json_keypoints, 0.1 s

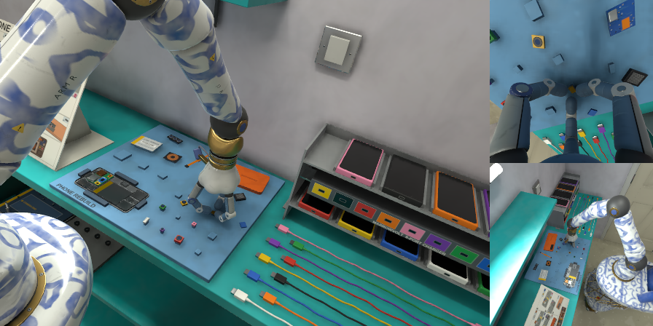R 473 -139 824, 0 0 -100, 61 -79 0, 15, tips 0 -15 132, 14 8 132, -13 7 133. Base. Camera -34 -390 1375, 76 30 -57, 47 -87 17
{"arm": {"points": [472.6, -139.2, 944.0, 462.0, -125.0, 824.0, 483.2, -152.7, 824.0], "thumb": [0.0, -15.3, 132.3], "index": [13.9, 8.4, 132.4], "middle": [-12.8, 7.4, 132.9]}, "base": [0.0, 0.0, 0.000]}

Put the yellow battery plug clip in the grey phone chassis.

{"arm": {"points": [472.5, -139.1, 940.0, 464.6, -128.4, 820.0, 480.6, -149.3, 820.0], "thumb": [0.0, -11.3, 132.3], "index": [9.9, 5.4, 132.4], "middle": [-9.2, 5.3, 132.0]}, "base": [-0.1, 0.1, 0.000]}
